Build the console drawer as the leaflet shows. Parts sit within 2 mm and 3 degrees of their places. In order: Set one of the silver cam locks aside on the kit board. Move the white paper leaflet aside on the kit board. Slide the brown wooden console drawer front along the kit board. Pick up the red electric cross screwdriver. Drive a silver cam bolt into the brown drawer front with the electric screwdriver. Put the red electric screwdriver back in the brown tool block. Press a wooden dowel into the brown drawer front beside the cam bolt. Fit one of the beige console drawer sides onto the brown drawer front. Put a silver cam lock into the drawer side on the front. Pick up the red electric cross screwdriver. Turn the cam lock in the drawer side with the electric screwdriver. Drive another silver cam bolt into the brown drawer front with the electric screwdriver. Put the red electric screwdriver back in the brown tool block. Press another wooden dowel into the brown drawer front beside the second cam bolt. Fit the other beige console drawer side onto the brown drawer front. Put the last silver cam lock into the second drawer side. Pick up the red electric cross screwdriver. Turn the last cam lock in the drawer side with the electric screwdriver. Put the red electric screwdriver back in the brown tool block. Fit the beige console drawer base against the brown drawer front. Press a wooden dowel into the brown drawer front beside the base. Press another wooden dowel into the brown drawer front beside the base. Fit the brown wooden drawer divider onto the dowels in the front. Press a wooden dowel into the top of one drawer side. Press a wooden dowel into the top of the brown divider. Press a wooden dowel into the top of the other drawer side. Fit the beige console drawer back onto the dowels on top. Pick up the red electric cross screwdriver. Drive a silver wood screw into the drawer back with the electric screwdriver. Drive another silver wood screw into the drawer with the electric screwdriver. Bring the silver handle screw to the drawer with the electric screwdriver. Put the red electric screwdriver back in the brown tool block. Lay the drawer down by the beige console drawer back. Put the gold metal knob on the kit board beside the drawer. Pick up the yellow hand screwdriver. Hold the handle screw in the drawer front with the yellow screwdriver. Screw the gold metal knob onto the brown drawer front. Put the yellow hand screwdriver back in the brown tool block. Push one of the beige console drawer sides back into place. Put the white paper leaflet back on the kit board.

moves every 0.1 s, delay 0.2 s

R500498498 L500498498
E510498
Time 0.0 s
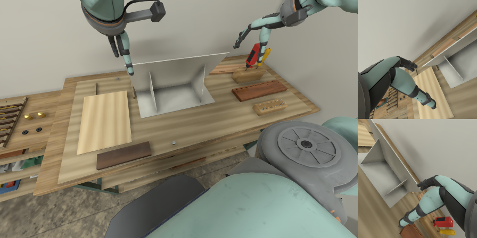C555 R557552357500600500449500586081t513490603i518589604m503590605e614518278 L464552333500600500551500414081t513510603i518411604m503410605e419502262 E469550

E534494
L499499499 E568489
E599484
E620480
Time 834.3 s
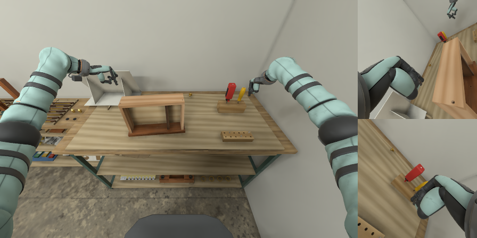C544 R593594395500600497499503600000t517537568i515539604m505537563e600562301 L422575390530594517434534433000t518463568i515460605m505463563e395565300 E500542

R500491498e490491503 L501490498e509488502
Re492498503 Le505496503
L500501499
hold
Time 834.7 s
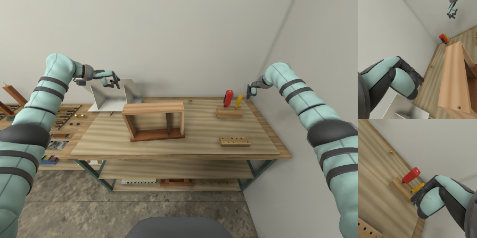C543 R593598398500600497499503600000t517537568i515539604m505537563e597566303 L422579393530594517434534433000t518463568i515460605m505463563e398568302 E500542

R499497499500500500500 L500497499500500500500
hold
B502500500
B510502500
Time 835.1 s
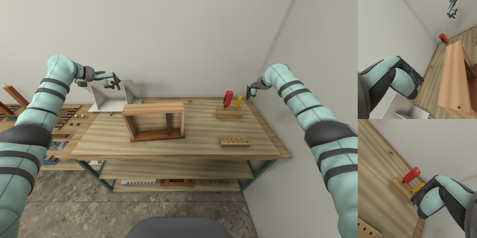C543 R593598398500600497499503600000t517537568i515539604m505537563e596566303 L422579393530594517434533433000t518463568i515460605m505463563e398568302 E500542

B522503500
B534504500
B543506501
B549507501
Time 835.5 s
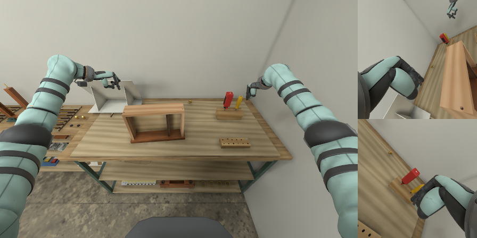C542 R592597399499600498499502600000t517537568i515539604m505537563e596566307 L422578394530594518434534433000t518463568i515460605m505463563e398568306 E500542

B552507501
B552507500
B548507500
R501495493 B541506501
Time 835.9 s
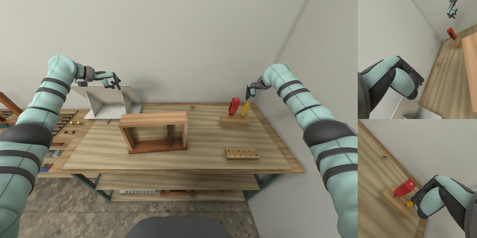C543 R593599398500600497499503600000t517537568i515539604m505537563e596566303 L422580393530594517434533433000t518463568i515460605m505463563e399567302 E500542

B531504501
B520502500
B509501500
hold
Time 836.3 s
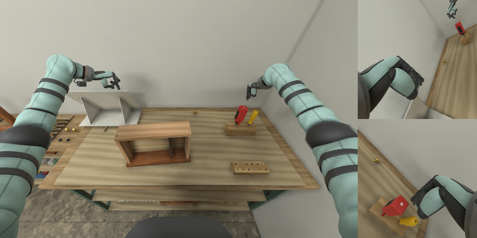C543 R593598397500600497499503600000t517537568i515539604m505537563e598566301 L422580391530594517434533433000t518463568i515460605m505463563e398568299 E500542

hold
hold
hold
hold
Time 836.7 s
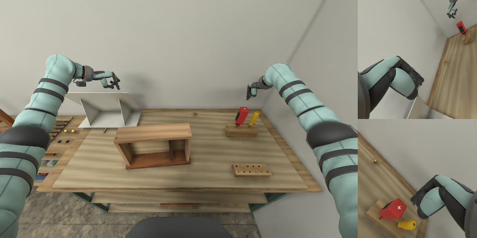C543 R593598397500600497499503600000t517537568i515539604m505537563e597566303 L422579392530594517434534433000t518463568i515460605m505463563e397568301 E500542

hold
L500498499
hold
hold
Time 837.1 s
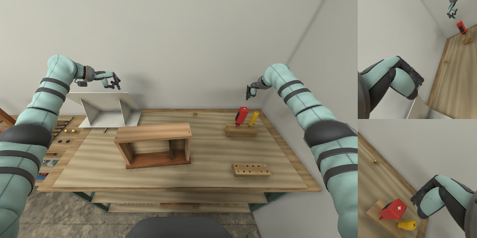C543 R593598398500600497499503600000t517537568i515539604m505537563e596566303 L422579393530594517434533433000t518463568i515460605m505463563e398568302 E500542

hold
Rt500500506i499509502m500500503
Rt499493524i498525504m499504518
Rt497473536i501540502m499524537
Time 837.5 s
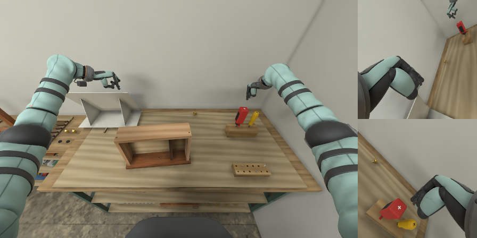C543 R593598398500600497499503600000t517537568i515539604m505537563e597566304 L422579393530594517434533433000t518463568i515460605m505463563e398568302 E500542

Rt496457529i502543498m499546538
Rt497460514i503531496m500544524
Rt498474501i502518496m499533507
Rt499489498i502509498m499516500
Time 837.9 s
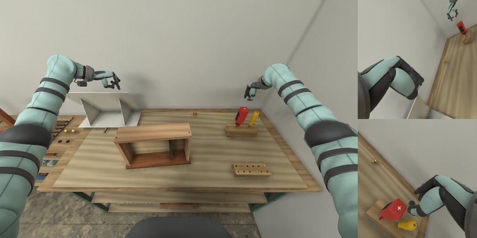C543 R593598398500600497499503600035t515516603i515571608m505555599e596566303 L422579393530594517434533433000t518463568i515460605m505463563e398568302 E500542

hold
hold
R500508495501500500500t500507501i500494501m500496500
R500516492502500500500t500509501i500492501m500489500
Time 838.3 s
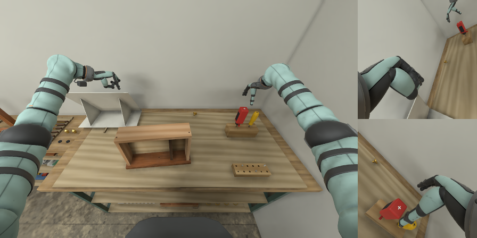C543 R593598398500600497499503600081t513490604i517588604m503589606e596566303 L422579393530594517434533433000t518463568i515460605m505463563e398568302 E500542

R501516491502500500500i500493501m500489500
R501512492502501500500t500505500i500495500m500496500
R501506495t500501500i500499500
Rt500509501i500494501m500498500
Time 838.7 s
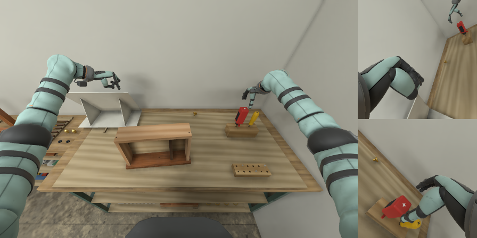C543 R593604396500600499500501600070t513498605i518581605m503581606e600571300 L422579393530594517434533433000t518463568i515460605m505463563e398568302 E500542

Rt500501500i500498500m500498500
R499498499t500508500i500495500
R499500499t500499499i500501499m500498499
R499511499501504499500t500502500i500497500m500495500
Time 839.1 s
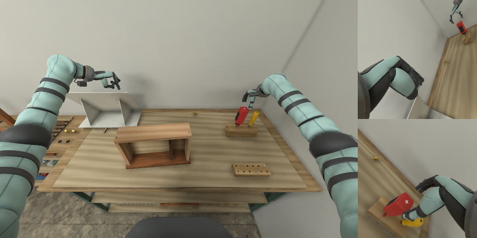C543 R593606395500600500500500600062t513503605i517576606m503578606e601572299 L422579393530594517434533433000t518463568i515460605m505463563e398568302 E500542

R498524499501508499500
R498531498501506500500t500506500i500496500m500499500
R500531499t500515499i500492500m500497500
R500528499500501500500t500503500i500497500m500496500
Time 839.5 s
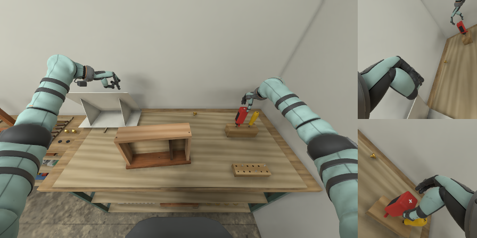C543 R593611395501600501506499600057t513505605i517574606m503575605e600575299 L422579393530594517434533433000t518463568i515460605m505463563e398568302 E500542

R500522498t500505500i500496500m500495500
R500515498t500495500i500501500m500497500
R500509499
R500503498
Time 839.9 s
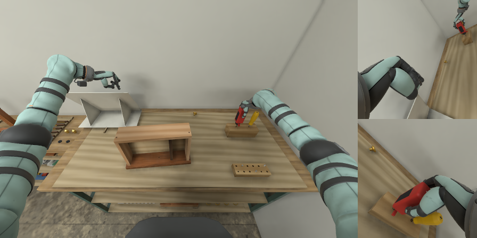C543 R593624395500600501509499600045t513513605i517569606m503571605e598580298 L422579393530594517434533433000t518463568i515460605m505463563e398568302 E500542

hold
hold
R500499499t500499500
hold
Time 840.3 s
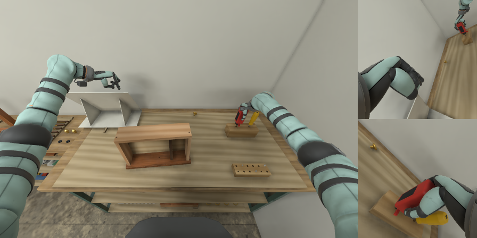C543 R593627395500600501509499600048t513509604i517570606m503570605e597581298 L422579393530594517434533433000t518463568i515460605m505463563e398568302 E500542

Rm500497500
Rt500501500m500495500
Rm500495500
Rm500495500
Rt500503500i500499500m500499500
Rt500507499i500496499m500498499
Rt500512499i500493499m500497499
Rt500511499i500493500m500495499
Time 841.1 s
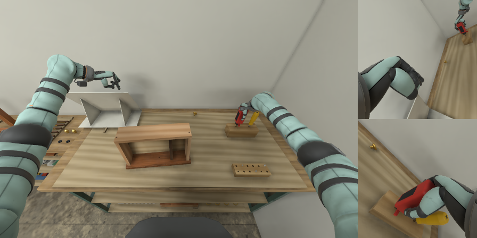C543 R593627395500600501509499600045t513510604i517569606m503566606e597581298 L422579393530594517434533433000t518463568i515460605m505463563e398568302 E500542

Rt500511499i500493500m500492499
Rm500491498
Ri500493499
Ri500494499
hold
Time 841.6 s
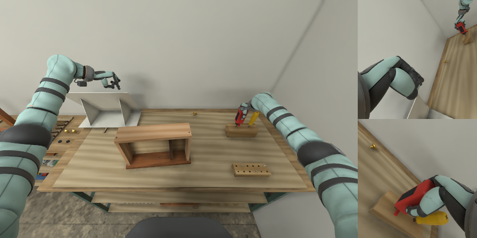C543 R593627395500600501509499600038t513514604i517565605m503565605e597581298 L422579393530594517434533433000t518463568i515460605m505463563e398568302 E500542

hold
R500501498
R500503498
R500505498
R501506499 L501499499
R501507499
hold
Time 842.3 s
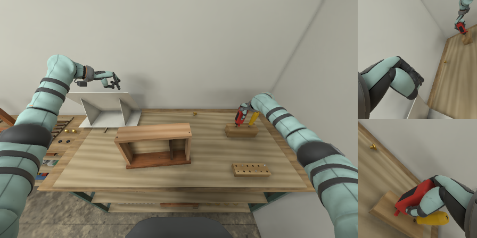C543 R593627396500600502509498600038t513514604i517564605m503564605e597582299 L422579393530594517434534433000t518463568i515460605m505463563e399568303 E500542

hold
hold
Rt502516497i500492499m501491498
Rt503531491i500482496m501486496
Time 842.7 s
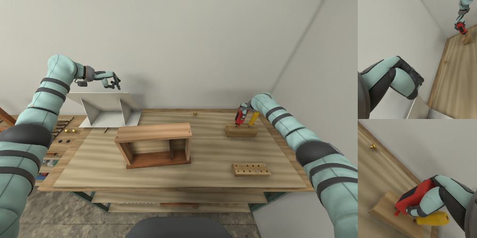C543 R593627396501600502509498600038t512514604i517564605m503564605e597581299 L422579393530594517434534433000t518463568i515460605m505463563e399568303 E500542

Rt506545479i499471490m501480493
R501506498i499471490m501479493
R501505498t506545478
R501503499i502471490
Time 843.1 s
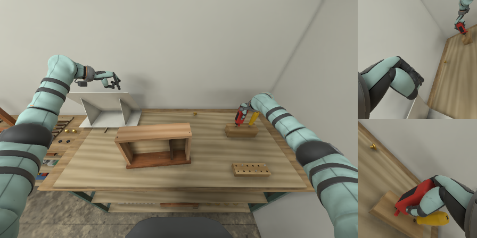C543 R593627396501600501509499600035t513516604i515564605m503564605e597581299 L422579393530594517434534433000t518463568i515460605m505463563e399568303 E500542

R501502499t505544478
R501501498
R501499498
R500498498
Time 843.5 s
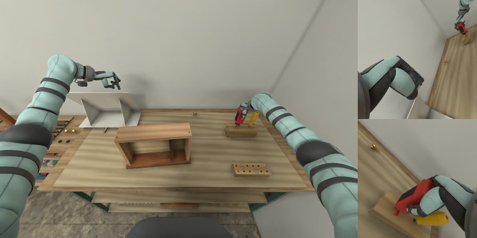C543 R593627396501600501509499600035t512516604i521563605m505565605e597581299 L422579393530594517434533433000t518463568i515460605m505463563e399568303 E500542

hold
hold
R500498498
Rt507544478m499478492
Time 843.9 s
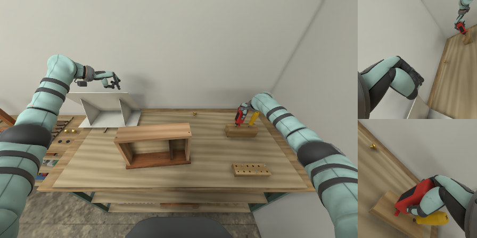C543 R593627395501600501509499600035t512516604i522563605m505565606e597581298 L422579393530594517434533433000t518463568i515460605m505463563e398568302 E500542

hold
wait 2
R500484498t508544477i495471489
R499469498
R499458498
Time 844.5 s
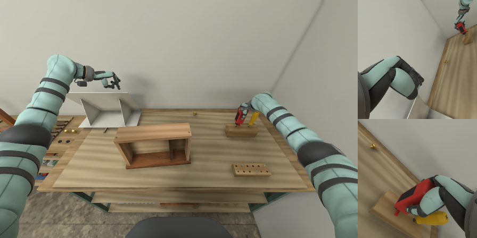C543 R593627395501600501509499600035t513516604i521563605m506565606e598581298 L422579393530594517434533433000t518463568i515460605m505463563e398568302 E500542

R500453497500499500500
R505453490500497500500m500481493
R511456481500495500500
R519465469500492500500t500544478m501482493
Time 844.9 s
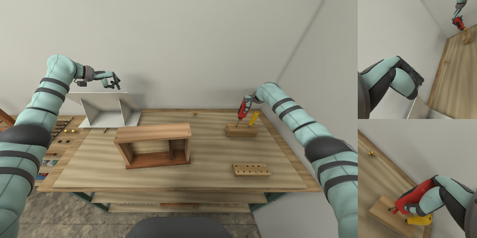C543 R593612395501600501508499600034t519516604i513563605m503562605e600576298 L422579392530594517434533433000t518463568i515460605m505463563e398568302 E500542

R525474460500489500500e534491469
R528482455499487500500
R528487454499487501500t498544478
R527493455499487501500
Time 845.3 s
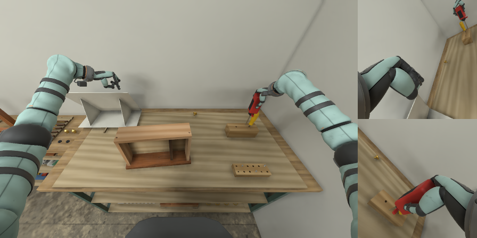C543 R600597383501600502497498600034t519516604i513563605m501562605e613571288 L422579392530594517434533433000t518463568i515460605m505463563e398568302 E500542

R526500458499488500500
R524505460499488500500t498544478
R522509462499489500500
R522512463499490500500
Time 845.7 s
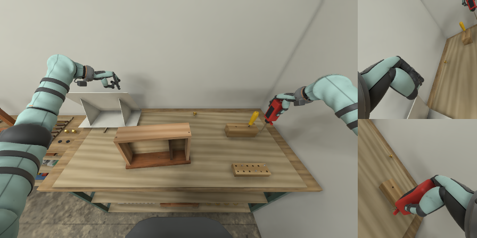C543 R613595363501600501475499597034t517516604i513564605m501562605e626568267 L422579393530594517434533433000t518463568i515460605m505463563e398568302 E500542

R521513465499490501500
R517511472500492501500
R512507480500494500500t499544478i504470489
R506502488
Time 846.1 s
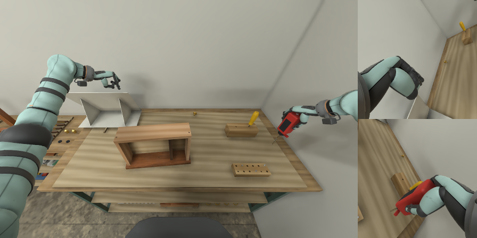C543 R621600349500600501462500593035t515516604i513564605m501563605e630568256 L422579393530594517434533433000t518463568i515460605m505463563e398568302 E500542

hold
hold
hold
hold
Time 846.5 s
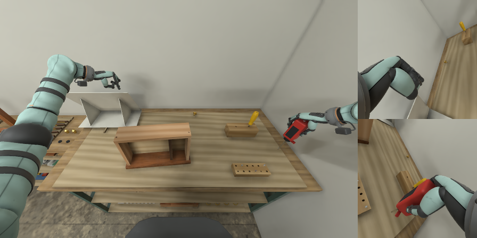C543 R625603344500600501457499590035t511516604i512563604m501563605e630569252 L422579393530594517434533433000t518463568i515460605m505463563e398567303 E500542

hold
hold
hold
hold
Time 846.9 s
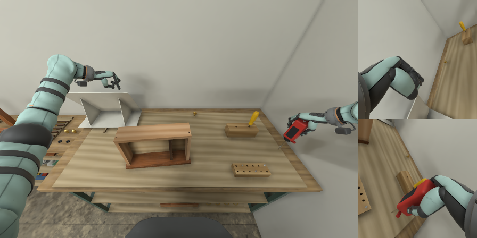C543 R625603344500600500457500590035t510516604i513563605m501564605e631569252 L422579393530594517434533433000t518463568i515460605m505463563e398568302 E500542

B498503500
B491513500
R497496497 B482525499
B475536499
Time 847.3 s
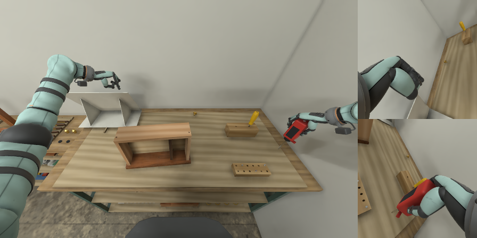C543 R624604344500600500457500590035t509516604i513563605m502564605e630569251 L422579393530594517434533433000t518463568i515460605m505463563e397567302 E500542

B471542499
B470543500
B472539500
B478530499
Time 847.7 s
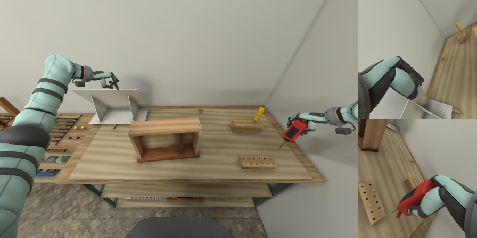C543 R624602343500600501457500590035t509516604i513563605m502564605e633568252 L421579392530594517434533433000t518463568i515460605m505463563e399568303 E500542

B487518499
hold
hold
hold
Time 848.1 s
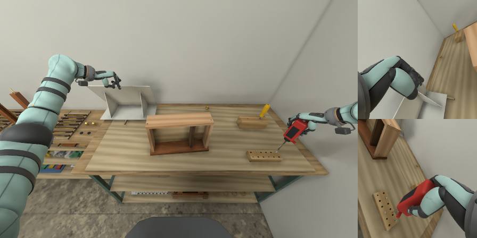C543 R626602345501600501457499590035t509516604i513563605m502564605e634569254 L423579394531594518434534433000t518463568i515460605m505463563e402567305 E500542

hold
hold
hold
hold
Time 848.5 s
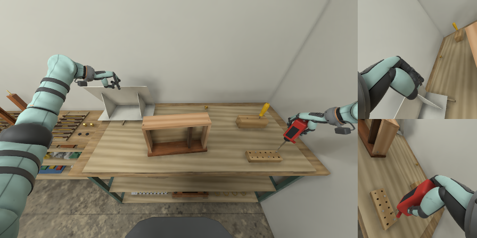C543 R624604344500600500457500590035t509516604i513563605m502564605e629569251 L422579392529594517434533433000t518463568i515460605m505463563e397567301 E500542

hold
hold
hold
R500511501500504500500
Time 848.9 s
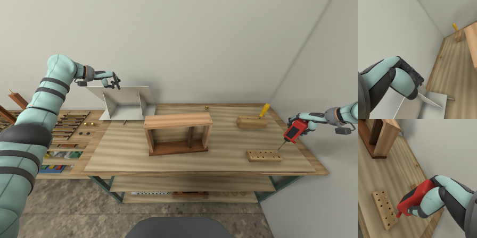C543 R625603344500600500457500590035t509516604i513563605m502564605e631569252 L422579393530594517434534433000t518463568i515460605m505463563e399568303 E500542

R499522502500507500500
R499524501500506500500
R498520500500504499500
R499511499
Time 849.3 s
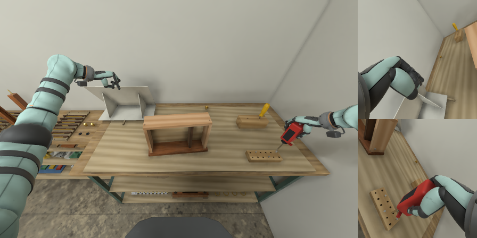C543 R625610345499600500463500593035t509516604i513563605m502564605e630571252 L422579393530594517434533433000t518463568i515460605m505463563e398568302 E500542

hold
R499498499
hold
hold
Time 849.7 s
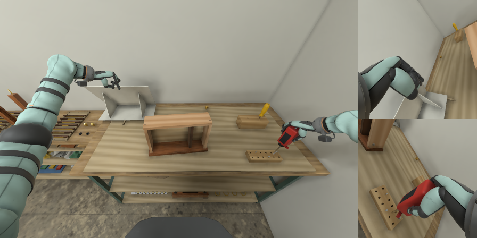C543 R625615345500600500465500594035t509516604i513563605m502564605e629575251 L422579393530594517434533433000t518463568i515460605m505463563e398568302 E500542

hold
hold
R499496499
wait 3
R497500496500500505500
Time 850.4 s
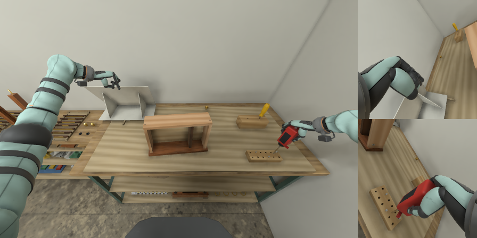C543 R625615345500600500465500594035t509516604i513563605m502564605e629575252 L422579393530594517434533433000t518463568i515460605m505463563e398568302 E500542

R495503495500500509500
R496502496500500506500
hold
Rt506544479i504470489
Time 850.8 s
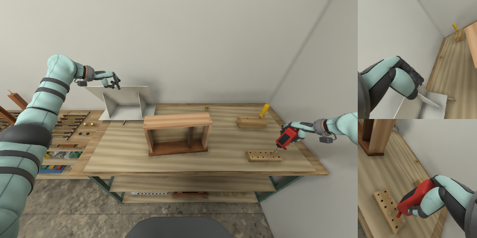C543 R624617345492600500466498594035t509516604i513563605m502564605e629576251 L422579393530594517434533433000t518463568i515460605m505463563e398568303 E500542

hold
hold
R499498497
R499499496
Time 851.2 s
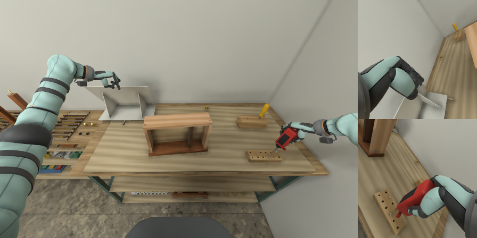C543 R624617344492600500465498594035t509516604i513563605m502564605e629577251 L422579393530594517434533433000t518463568i515460605m505463563e398568302 E500542

R500500497
R499500498
R499500498
R499499498
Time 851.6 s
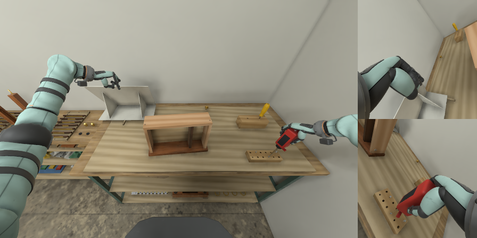C543 R624618344492600500465498594035t509516604i513563605m502564605e629577250 L422579393530594517434533433000t518463568i515460605m505463563e398568303 E500542

R499499499
R499499499
hold
R499499498
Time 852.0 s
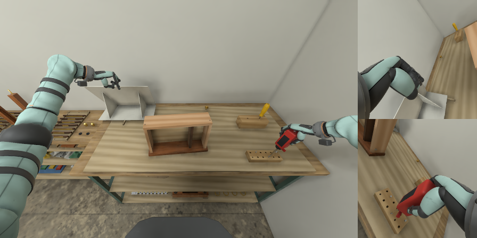C543 R624619344492600500465498594035t509516604i513563605m502564605e629577250 L422579393530594517434533433000t518463568i515460605m505463563e398568303 E500542

R499500499
R499500499
R499501499
hold
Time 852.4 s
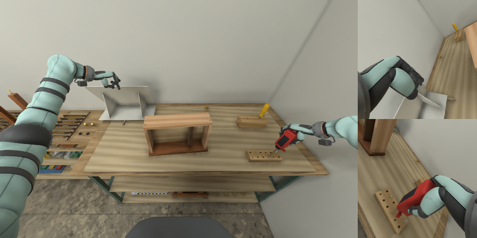C543 R624619344492600500466497594035t509516604i513563605m502564605e629578251 L422579393530594517434533433000t518463568i515460605m505463563e398568303 E500542

hold
hold
hold
R500502498
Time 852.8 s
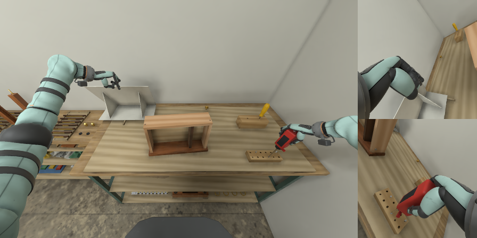C543 R624619344492600500465497594035t509516604i513563605m502564605e629578251 L422579393530594517434533433000t518463568i515460605m505463563e399568303 E500542

hold
hold
R500501499
R500500499
